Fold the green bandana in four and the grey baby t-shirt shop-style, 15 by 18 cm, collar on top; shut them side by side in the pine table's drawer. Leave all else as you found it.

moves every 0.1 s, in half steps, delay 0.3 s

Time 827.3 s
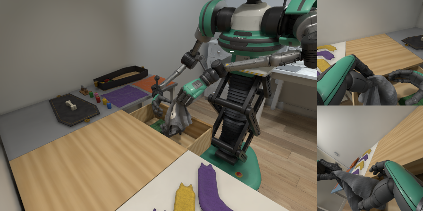C530 R506624454570506429428500430084t515497625i521596625m504596626r487596622l473594607e548594557 L519604436456584531571512569003t515464626i521447626m504447626r488453622l473452610e620539387

R511502488494500494500
R508500491
hold
hold
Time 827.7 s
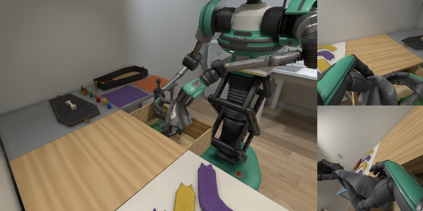C530 R509625451570499428428500430084t515497625i521596625m504596626r487596622l473594607e550596553 L519604436456584531571512569003t515464626i521447626m504447626r488453622l473452610e621539387

hold
R501500501500504500500t500501500i500497500m500498500r501498500l499500500
R500500503500508500500t500504500i500496500m500496500r501496500
R501498504500514500500r500497500
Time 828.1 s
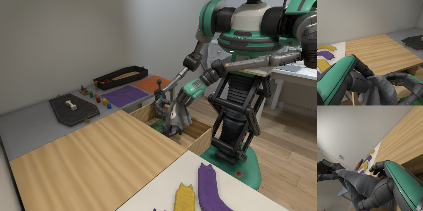C530 R510625450570497429428500430084t515497625i521596625m504596626r487596622l473594607e551596552 L519604436456584531571512569003t515464626i521447626m504447626r488453622l473452610e621539387

R503498506500518500500t500499500i500499500m500500499
R506498506500524500500t500505501i500496501m500499500l500503499
R506498506500526500500t500501500i500499500
R506498506500528500500t500503500i500498500
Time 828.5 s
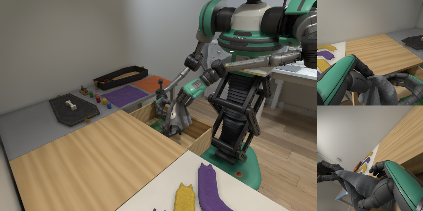C530 R509625450565497424424500435077t515500625i521593625m504593626r488593622l472591608e553597554 L519604436456584531571512569003t515464626i521447626m504447626r488453622l473452610e621539387

R504500504499526499500t500509500i500495500m500497500e545502510
R503500503499516499500t501517500i499491500m500495499e513494518
R501498501t500498500i500502500m500501500e479488527
Rt500491499i500507500e460484530
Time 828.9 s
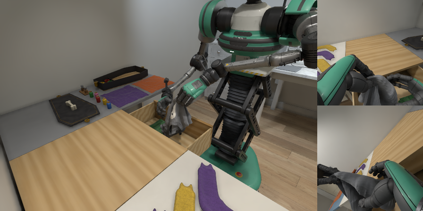C530 R510624451548497412412500452071t515504625i521589626m504591626r487593622l472594607e566598557 L519604436456584531571512569003t515464626i521447626m504447626r488453622l473452610e621539387

R499500501500500500500e457482528
Re457480525
Rt500499500m500499500r500499500l500499500e459480522
R503500500500508500500t500504500i500497500m500495500r500495500l500496502
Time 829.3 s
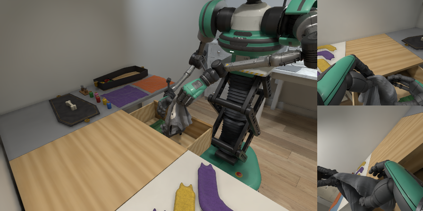C530 R510624451546496411411500454072t515504625i521591626m504592625r487593622l472594607e562596561 L519604436456584531571512569003t515464626i521447626m504447626r488453622l473452610e621539387

R504500501500518500500l500497501
R508498500500524500500i500497500l500497501e572518489
R507498501499526501500t499500500i500501500m500500499
R508498500500528500500t500506500i500498500m500498500e590518473
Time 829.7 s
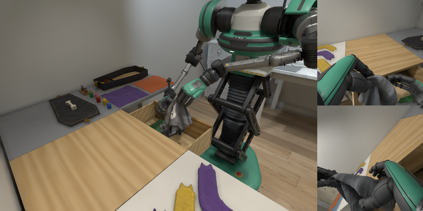C530 R510624451543496410410500457071t515504625i521591626m504589626r487590622l472592608e556593565 L519604436456584531571512569003t515464626i521447626m504447626r488453622l473452610e621539387

R510500498500528500500t500501500m501500500
R511500497500528500500t500504500i500499500m500499500
R513500496500528500500t500498500i500499500m500501500
R511498497500526500500
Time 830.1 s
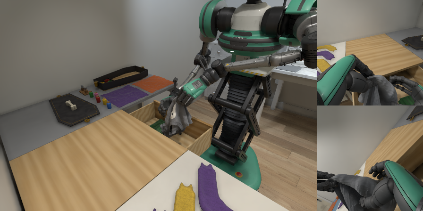C530 R511624451525496403403500475065t515508625i521589626m504587625r487588622l472589609e571596562 L519604436456584531571512569003t515464626i521447626m504447626r488453622l473452610e621539387

R511498497500522500500
R508498497500518500500e545496471
R507500496500514500500e529496481
hold
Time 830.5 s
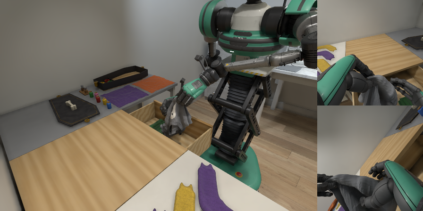C530 R512624450507497400400500493066t515507625i521588626m504587625r487588622l472589609e587597555 L519604436456584531571512569003t515464626i521447626m504447626r488453622l473452610e620539387

hold
hold
Rt500503500i500498500m500496500r500496500l500495500
R497500500t500507500i500494500m500492500r500492500l500491500
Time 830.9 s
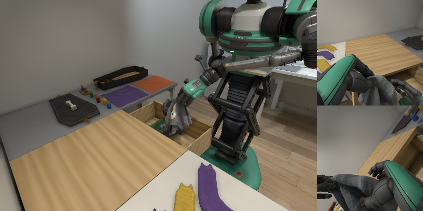C530 R513624450499497400400500501066t515507625i521588626m504588625r487588622l472589609e594597550 L519604436456584531571512569003t515464626i521447626m504447626r488453622l473452610e621539387

Rt500511500i500490500m500489500r500488500l500495500
R494498500t500511500i500490500m500494500r500489500l500495500
Rt500509500i500490500m500495500r500495500l500494500
R494500500t500504500m500493500r500495500l500492500
Rt500503500i500493500m500495500r500495500
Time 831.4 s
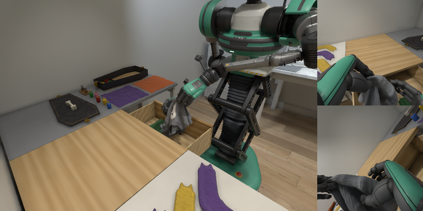C530 R512624450499497400400500501049t515515625i521580626m504578625r487578622l472582609e593597550 L519604436456584531571512569003t515464626i521447626m504447626r488453622l473452610e621539387

R496500501t500504500i500495500m500495500r500495500l500495500
R497498500t500504500m500495500r500496500l500496500
Rt500505500i500494500m500495500r500495500l500495500
Rt500505500m500495500r500495500l500495500
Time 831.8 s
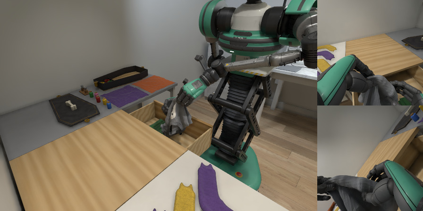C530 R511624450499497400400500501034t515521625i521570626m504572625r487571622l472574609e592597550 L519604436456584531571512569003t515464626i521447626m504447626r488453622l473452610e621539387

Rt500505500m500496500r500496500l500496500
Rt500505499i500496499m500498500r500493500l500493500
Rt501512497i500492498m500497499r500493500l500493500
Rt501515495i500490497m500496498r500494500l500494500
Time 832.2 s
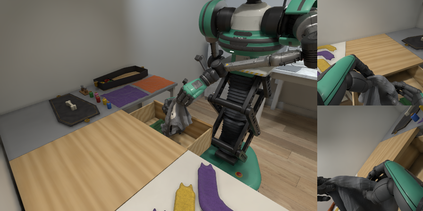C530 R511624450499497400400500501021t515528625i521563626m504565625r487565622l472567609e592597550 L519604436456584531571512569003t515464626i521447626m504447626r488453622l473452610e620539387

Rt501516495i500491497m500495498
Rt501511496i500494498m500496499r500498500l500498500
Ri499494498
Rt501510496i499493498m500497500r500498500l500498500
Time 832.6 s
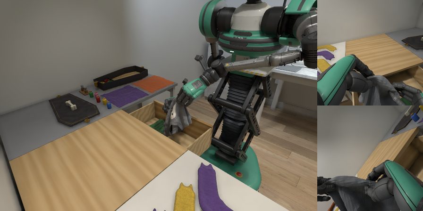C530 R511624450499497400400500501004t516539622i521556624m504561624r487558622l472560609e592597550 L519604436456584531571512569003t515464626i521447626m504447626r488453622l473452610e620539387

Ri499492498
Rt501511496r500498500l500498500
Ri500491497m500497499r500498500l501498500
Rt501512496i500491497
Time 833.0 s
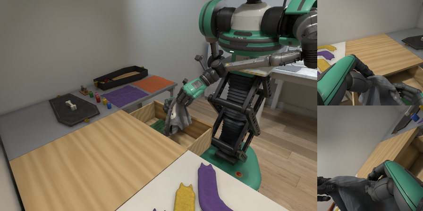C530 R511624450499497400400500501001t516541622i521556624m504558624r487556622l472558609e592597550 L519604436456584531571512569003t515464626i521447626m504447626r488453622l473452610e620539387

Rr500498500l500498500
Ri499490497
Rt501513495m500497499
Ri499489496r500499500l500499500
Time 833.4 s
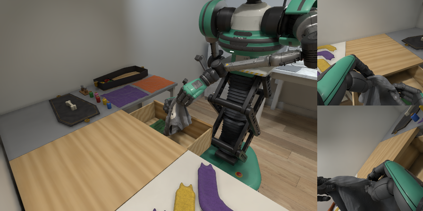C530 R511624450499497400400500501001t516541622i521556625m504557623r487554622l473556609e592597550 L519604436456584531571512569003t515464626i521447626m504447626r488453622l473452610e620539387

Rt501514495m500497500
hold
Ri500489496r500499500l500499500
Rt501515494i500488496m500497499
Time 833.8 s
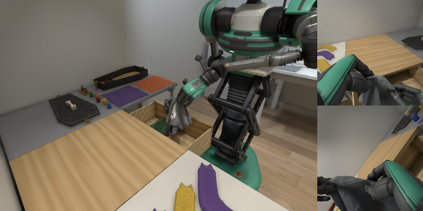C530 R511624450499497400400500501000t516540622i521556625m504556623r487552622l472554609e592597550 L519604436456584531571512569003t515464626i521447626m504447626r488453622l473452610e620539387

Rr500499500l500499500
Rm500496499r500499500
Rl501499500
Ri498488495r500499500
Rt501516494l500499500
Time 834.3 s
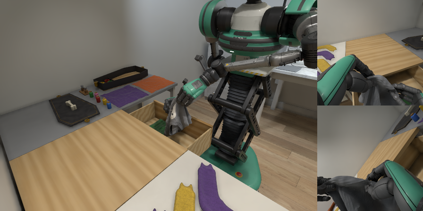C530 R511624450499497400400500501000t516541623i522555626m504555625r487551622l472553609e592597550 L519604436456584531571512569003t515464626i521447626m504447626r488453622l473452610e620539387

Ri498487495
hold
Rr500499500l500499500
Rm501496498
R500500500500496500500
R497500500500492500500
R496500501501486501500 L500500500
R494498500504482501500
R492498500504476501500 L500502500
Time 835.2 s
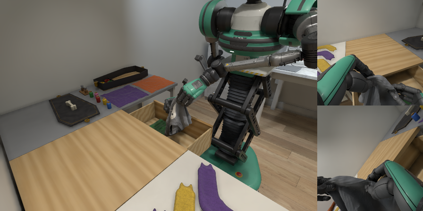C530 R511624450501497400400500499000t515541623i520556626m505554625r487549622l472551609e592597551 L519604436456584531571512569003t515464626i521447626m504447626r488453622l473452610e620539387

R492498500504474501500 L500502500
R492498500504474501500e433494530 L500504497
R492498500504474501500
R492498500504474501500e442494514 L501504499
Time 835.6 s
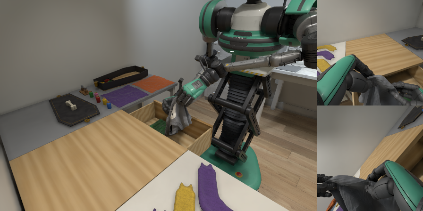C530 R510624450515499401401499485000t515541623i520556626m505554624r487549622l472551609e582597557 L519605436456584531571512569003t515464626i521447626m504447626r488453622l473452610e621539387

R492498500504472501500 L501504499501500499500
R493498499504472501500e449494504
R492498500504472501500 L499502499
R492498500504474501500 L500504500
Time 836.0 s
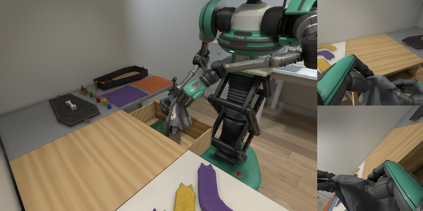C530 R510624450532502405405499468000t515541623i520556626m505554624r487549622l472551609e569596562 L519605436456584531571512569003t515464626i521447626m504447626r488453622l473452610e621539387

R490496499504474501500 L501506499
R491498497504474501500 L501504499
R492498500504476501500 L501504499
R492496500509480505500 L501504499500500497500
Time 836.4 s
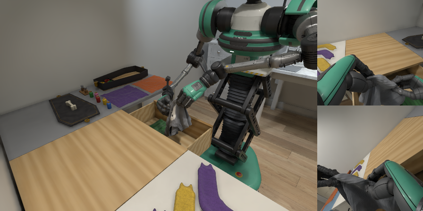C530 R509624450550505413413499450000t515541623i520556626m505554624r487549622l472551609e558594563 L519606436456584532571511569003t515464626i521447626m504447626r488453622l473452610e621540388

R494494500514486511500 L500506497
R494494500517492517500 L500506497
R496494501519494518500 L501506499501500499500
R493492502519496518500 L501506499
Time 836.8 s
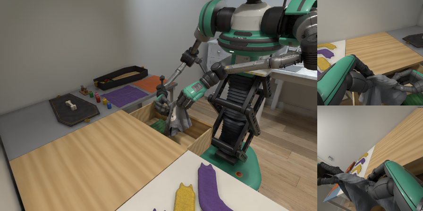C530 R508624450562510422422500437000t515541623i520555626m505554624r487549622l472551609e547591562 L519607435457585532571510569003t515464626i521447626m504447626r488453622l473452610e621540388

R493490502520496517500 L500508497
R493490502520496517500 L500510497500500497500
R494490500520496519500 L500508497
R494490500520496519500 L501508499e496496501
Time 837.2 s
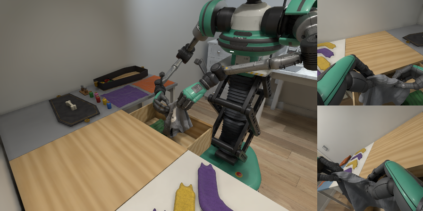C530 R507623450563527427425499434000t515541623i520556626m505554624r487549622l472551609e540586566 L519609435458585532571509569003t515464626i521447626m504447626r488453622l473452610e621541388

R494490500519496518500 L503508497501500499500
R494490500520494517500 L503508497
R496490499522496518500 L500508497
R496488499520498519500 L500508497500500497500
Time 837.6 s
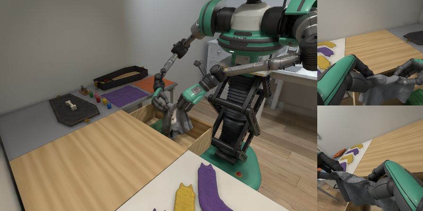C530 R505622451560545434427499432000t515541623i520556626m505554624r487549622l472551609e532578570 L519611434459585532572508569003t515464626i521447626m504447626r488453622l473452610e620541388

R497490500519498518500 L500508497
R499490499519498518500 L501508499500500497500
R499488499519500518500 L501508499501500499500
R500486497520500519500 L501508499501500499500
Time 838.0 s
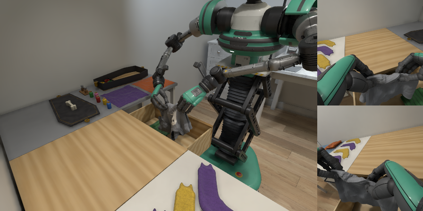C530 R505621451555561443428500430000t515541623i520556626m505554624r487549622l472551609e522567571 L520613434460586533572507569003t515464626i521447626m504447626r488453622l473452610e620541388

R500488497520500519500 L500508497501500499500
R499488496520500519500 L501508499500500497500
R497488497519500518500 L500508497500500497500
R497488497517502517500 L501508499
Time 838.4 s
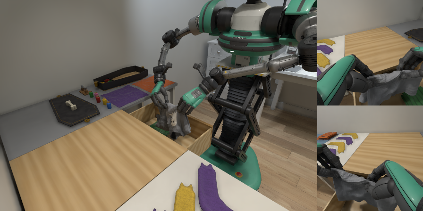C530 R504620451547575453429500430000t515541623i520556626m505554624r487549622l472551609e517559570 L520614433461586533572506570003t515464626i521447626m504447626r488453622l473452610e620542388

R499490496514502514500 L501506499501500499500
R500494497512500511500e494500492 L501504499
R500496497507500507500
R500498500504500504500
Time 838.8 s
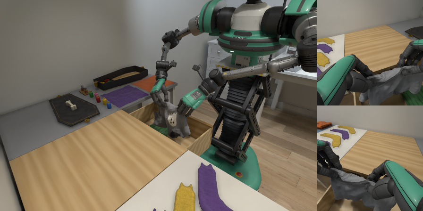C530 R503618451537585462428500430000t515541623i520556626m505554624r487549622l472551609e516560569 L520616433462586533572504569003t515464626i521447626m504447626r488453622l473452610e620542388

R500498500 L500500500
hold
hold
hold
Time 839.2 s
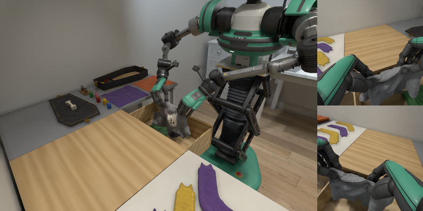C530 R503617450533588466428500430000t515541623i520556626m505554624r487549622l472551609e515561568 L520617433463586534572504570003t515464626i521447626m504447626r488453622l473452610e620543388

hold
hold
hold
hold
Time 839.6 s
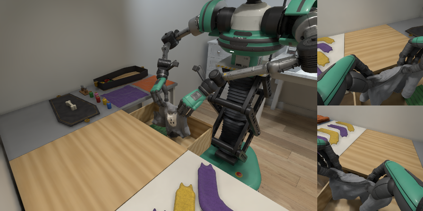C530 R503617450533588466428500430000t515541623i520556626m505554624r487549622l472551609e515561567 L520617433463586534572504570003t515464626i521447626m504447626r488453622l473452610e620543389

hold
hold
hold
hold
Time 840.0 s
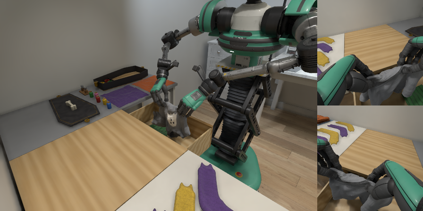C530 R503617450533588466428500430000t515541623i520556626m505554624r487549622l472551609e515561567 L520617433463586534572504570003t515464626i521447626m504447626r488453622l473452610e620543389

hold
hold
hold
hold
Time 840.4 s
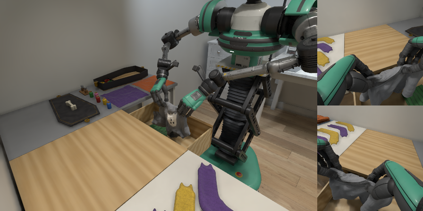C530 R503617450533588466428500430000t515541623i520556626m505554624r487549622l472551609e515561567 L520617433463586534572504570003t515464626i521447626m504447626r488453622l473452610e620543389

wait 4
R500490500500500503500 L500490500
R500480500500500506500 L499480499
R499466496503500508500 L499466496500500503500e506480494
R497458494503500511500 L497458494502500507500e511478491
R493450490503500514500 L493452490503500508500e511478491
R490452490505500515500 L490454487500500508500e510482493
R487458485503500514500 L486460486500500508500
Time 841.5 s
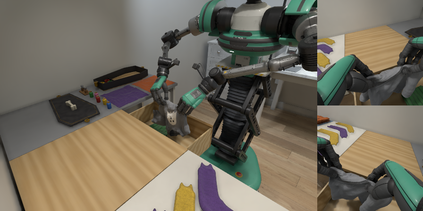C530 R503614450530590467428498430000t515541623i520556626m505554624r487549622l472551609e515560568 L519613432462586534572504569003t515464626i521447626m504447626r488453622l473452610e620541388

R486468483503502514500 L484470485500500508500
R481478479500502514500 L481480479499500507500
R475482476497500511500 L475482474496500507500
R470486471497500509500 L470484468495502509500
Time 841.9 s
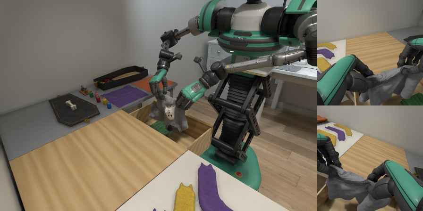C530 R500605448521593469429493430000t515541623i520556626m505554624r487549622l472551609e513559566 L517604430457584534571508570003t515464626i521447626m504447626r488453622l473452610e622537386

R465488467499502510500 L465486467495502509500e492496503
R462488461499502510500 L464490463496500507500e487496504
R461490460497500511500 L461490460496500507500e486498506
R460492461497500511500 L460492458496500507500e486502506
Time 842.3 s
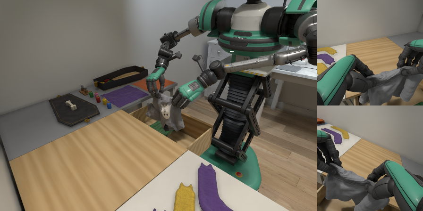C530 R495601443513594469429487431000t515541623i520556626m505554624r487549622l472551609e512561561 L512600425453582533571513569003t515464626i521447626m504447626r488453622l473452610e622537386

R460492461497502511500 L458492460495500509500e485504507
R460494461499502510500 L461496460495500509500
R461496460499502510500 L462496461496500507500
R464500463497500509500 L464498463496500504500
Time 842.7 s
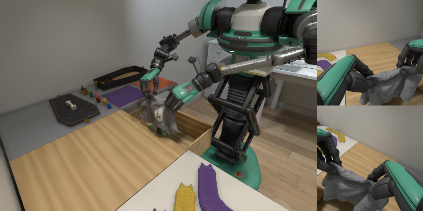C530 R487599435506594467430481431000t516541623i520556626m505554624r487549622l472551609e511565553 L504599417449580531571519568003t515464626i521447626m504447626r488453622l473452610e620536387

R464500465494500506500 L464498463496500504500
R463498467496500504500 L464498465494500506500
R463498467496500504500 L465500464e476506513
R464500465496500504500 L464500465496498504500e473504516
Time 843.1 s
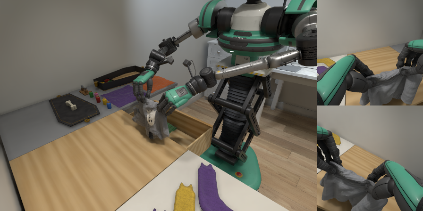C530 R479599427500594466431476432000t516541623i520556626m505554624r487549622l472551609e510567544 L496598409445579528570524567003t515464626i521447627m504447626r488453622l473452610e616538389

R464502465496502504500 L465500464496498504500e473506516
R464500465496502504500 L465500464496500504500e473510519
R464502465496500504500 L465502464496500504500e472512520
R464500465494500506500 L465500464494500506500e469512523
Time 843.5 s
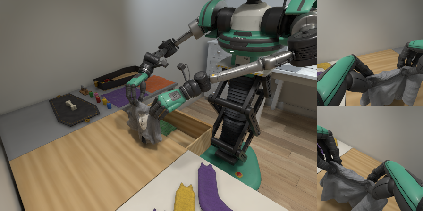C530 R472599420498593464432472433000t516541623i520556626m505554624r487549622l472551609e510568537 L488598402443578526569528567003t515464626i521447627m504447626r488453622l473452610e611539392

R464506465496500504500 L465504464
R464502465496500504500 L464502463496498504500
R464504465496500504500 L464506465496498504500
R468506469496502504500 L467506468496500504500
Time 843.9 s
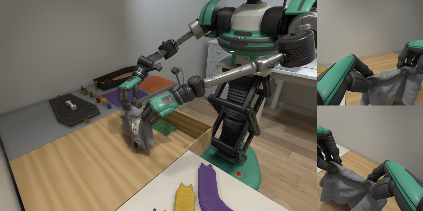C530 R464599413495592461432468434000t516541623i520556626m505554624r487549622l472551609e510567529 L481599395441577524568532566003t515464626i521447627m504447626r488453622l473452610e606541396

R473506474496502504500 L471504472496500504500
R477504481 L480504478
R483502486499500504500 L486504486
L491498492499498501500
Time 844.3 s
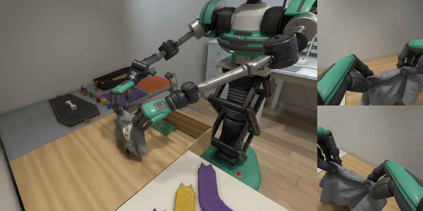C530 R457600405493591458433465435000t516541623i520556626m505554624r487549622l472551609e511566520 L474600388439576522567535565003t515464626i521447627m504447626r488453622l473452610e598544403

hold
hold
hold
hold
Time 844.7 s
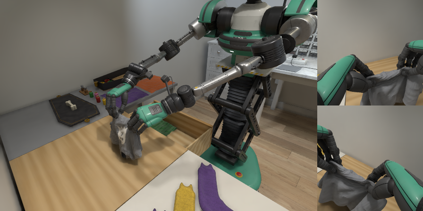C530 R453601402491590457434463435000t516541623i520556626m505554624r487549622l472551609e511565515 L470601384438575521567537565003t515464626i521447627m504447626r488453622l473452610e593546410

hold
hold
hold
hold
